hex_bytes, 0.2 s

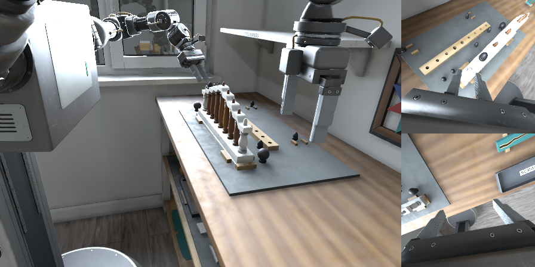R 172 152 410, 0 100 0, 8 0 -100, 110. L 14 230 1083, 50 76 -43, -64 -1 -77, 29. Base. Camera 1187, 1 41 91, 100 -3 0

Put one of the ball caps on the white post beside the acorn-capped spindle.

8008008008008008000006267057F987369F764823800800800
